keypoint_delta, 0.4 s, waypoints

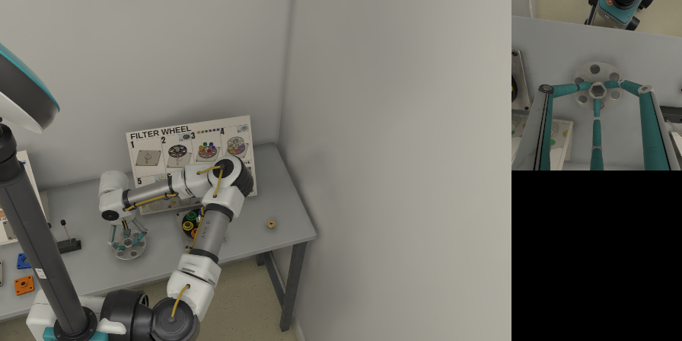R -360 1486 933, 0 100 0, -99 0 11, 32, tips 0 -20 199, 20 12 199, -20 12 199. Base. Camera 1531, 3 76 64, 100 -4 0

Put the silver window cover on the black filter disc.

R575433531486499506514499494t500521493i473483489m528483489 B500500500
